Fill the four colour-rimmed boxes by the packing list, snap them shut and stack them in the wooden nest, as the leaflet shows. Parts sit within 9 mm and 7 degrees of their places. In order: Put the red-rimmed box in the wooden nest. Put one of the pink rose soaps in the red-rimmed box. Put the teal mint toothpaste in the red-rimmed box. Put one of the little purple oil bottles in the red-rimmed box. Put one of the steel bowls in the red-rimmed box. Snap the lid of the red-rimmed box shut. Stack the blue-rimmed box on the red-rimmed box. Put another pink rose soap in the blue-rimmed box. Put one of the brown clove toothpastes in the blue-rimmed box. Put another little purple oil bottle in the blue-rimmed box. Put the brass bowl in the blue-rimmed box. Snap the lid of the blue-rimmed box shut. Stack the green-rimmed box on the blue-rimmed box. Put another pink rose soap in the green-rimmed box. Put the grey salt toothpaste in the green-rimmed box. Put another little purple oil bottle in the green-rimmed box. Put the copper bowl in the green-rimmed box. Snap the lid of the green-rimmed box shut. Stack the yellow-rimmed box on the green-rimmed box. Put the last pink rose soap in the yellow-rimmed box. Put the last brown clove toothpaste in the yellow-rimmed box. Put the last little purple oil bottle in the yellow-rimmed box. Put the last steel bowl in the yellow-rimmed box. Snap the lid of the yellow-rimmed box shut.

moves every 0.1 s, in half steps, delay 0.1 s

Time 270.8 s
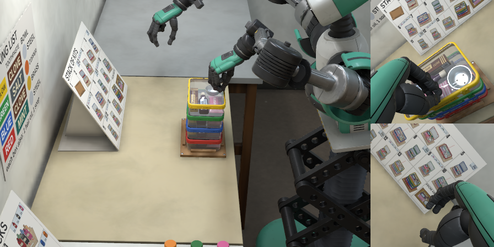C533 R484720726492600497406492466034t515522624i524571625m507571625r490540566l479539560e589682766 L532721649499600501600501497000t515458624i523450625m507450625r490458560l479460555e557657562

L500506498r500499497
Ll500499498
L498506500r500499497l500499498
L494508500
L490510500l500500498
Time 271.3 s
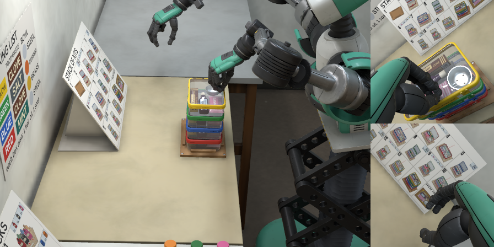C533 R484720726492600497406492466034t515522624i524571625m507571625r490540566l479539560e589682766 L532721649499600501600501497000t515457624i523450625m506451624r490457557l478459553e557657563

L486510502t502487495
L484510502498498498500
L488510502
L492510500
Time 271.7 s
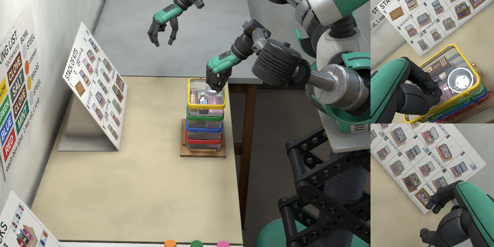C533 R484720726492600497406491466034t515522624i524571625m507571625r490540566l479539560e589682766 L530721650500600501600500497000t515457624i523451625m506451624r490457556l478459551e556658563

Li499506498
hold
hold
L494512500500500500500
L492514500
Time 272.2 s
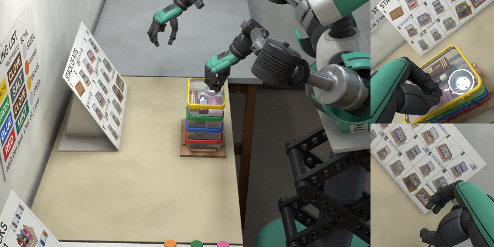C533 R484720726492600497406491466034t515522624i524571625m507571625r490540566l479539560e589682766 L529721650500600500600500498000t515457624i523451625m506451624r490457556l478459551e556658563

L492514500
L490514500
hold
L492514500e498500504
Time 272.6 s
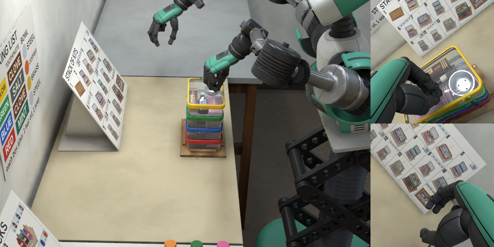C533 R484719726492600497406491466034t515522624i524571625m507571625r490540566l479539560e589682766 L528721650500600501600500498000t515457624i523451625m506451624r490457556l478459551e556658563

Le500496504
hold
hold
hold
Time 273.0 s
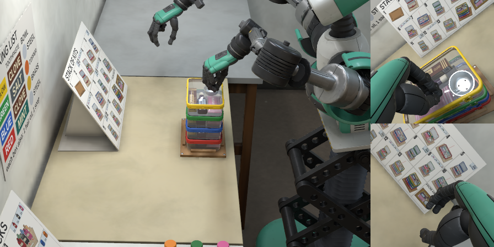C533 R484720726492600497406491466034t515522624i524571625m507571625r490540566l479539560e589682766 L528721650500600501600500498000t515457624i523451625m506451624r490457556l478459551e556657564

L494490490498502500500
L488470476498504502500
L474468446500506502500t501492497i499503498m500502498r500501502l501500501
L462482416500508502500t500499499i500499499m500498500r500503504l501501503
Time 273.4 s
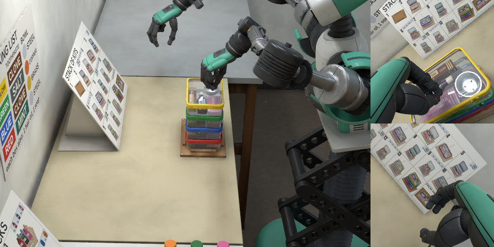C533 R484720726492600497406492466034t515522624i524571625m507571625r490540566l479539560e589682766 L525718647499600500600501496000t515457624i524451625m506451624r490457556l478459551e558657561

L458494398500510504500t500508501i500494500m500491501r500502506l501502507e548528404
L456500396500510504500t500505501i500496500m500495501l500501505e554530410
L454502400500510504500t500509501i500491501m500492501r500500503e554536420
L454504400500508504500t500503500i500496500m500497500r500500502l500500502e554542430
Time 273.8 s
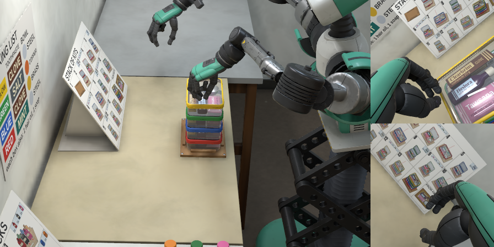C533 R484720726492600497406491466034t515522624i524571625m507571625r490540566l479539560e589682766 L516716625498600500599502488002t515462624i524445625m506444625r490460562l478460557e567662542

L456504398500508504500t500506500i500493500m500494500r500500502e556542438
L456504398500508502500t500502500i500498500m500498500r500500502l500500502e556536446
L456504398500510504500t500506500i500495500m500495500r500500502
L456506398500510504500t500503500i500498500m500498500
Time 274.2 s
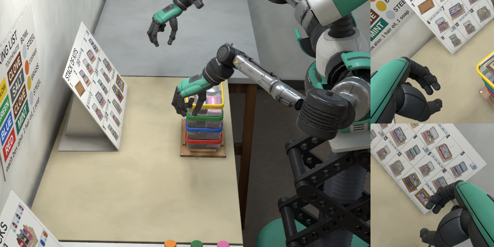C533 R484720726492600497406491466034t515522624i524571625m507571625r490540566l479539560e589682766 L506717604496600501598504482014t515467624i524439625m506439625r490460565l478460559e579671528

L456508398500508504500t500505500i500495500m500495500l501501501
L454504400498508504500t500502500i500498500m500498500
L456506398498508504500t500504500i500495500m500496500
L458504398500508504500t500502500i500498500m500498500
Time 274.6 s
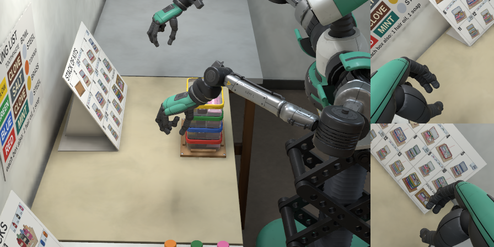C533 R484720726492600497406492466034t515522624i524571625m507571625r490540566l479539560e589682766 L496718583494600501597506475023t515472624i524434625m506434625r490460566l479461560e588678522

L458504402500508504500t500504500i500496500m500496500
L460504410500508504500i500498500m500498500e506504498
L468506426500506502500t500504500i500497500m500497500e502500498
L476502444498504502500e498502498
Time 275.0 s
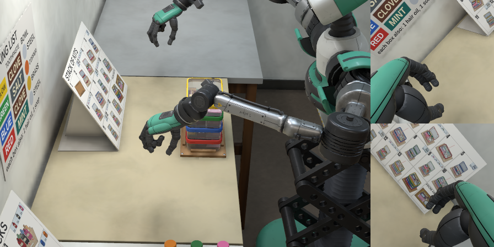C533 R484720726492600497406491466034t515522624i524571625m507571625r490540566l479539560e589682766 L487719563492600503595508469030t515476624i524430625m506431625r490460566l479461560e591681520

L488504470e498504498
hold
hold
hold
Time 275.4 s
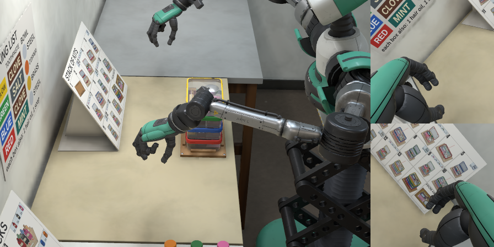C533 R484720726492600497406492466034t515522624i524571625m507571625r490540566l479539560e589682766 L484719558492600502594508467034t514478624i524429625m506429625r490460566l479461560e591682520

hold
hold
L500500500500502500500
hold
hold
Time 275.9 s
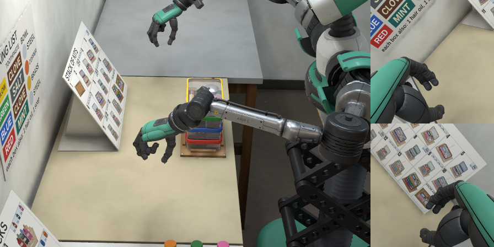C533 R484720726492600497406492466034t515522624i524571625m507571625r490540566l479539560e589682766 L484719558492600502594508467034t515478624i524429625m506429625r490460566l479461560e591682520

hold
hold
hold
hold
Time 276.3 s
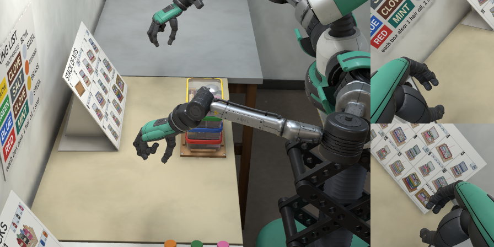C533 R484720726492600497406492466034t515522624i524571625m507571625r490540566l479539560e589682766 L484719558492600502594508466034t515478624i524429625m506429625r490460566l479461560e591682520

hold
hold
hold
hold
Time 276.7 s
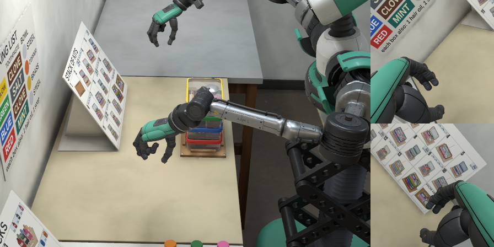C533 R484720726492600497406492466034t515522624i524571625m507571625r490540566l479539560e589682766 L484719558492600502594508466034t515478624i524429625m506429625r490460566l479461560e591682520

done
